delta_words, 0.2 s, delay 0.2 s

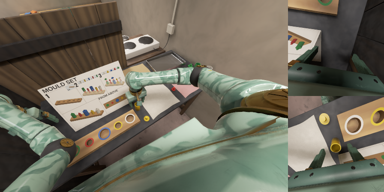R -45 535 316, -1 100 0, -88 -1 -47, 71. L -521 494 157, 0 100 0, -89 0 -46, 110. Base. Head -28 55. Camera 626, 0 82 57, 100 0 0

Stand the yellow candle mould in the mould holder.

R down 45 away 5 tipaway 0 close 15 L right 0
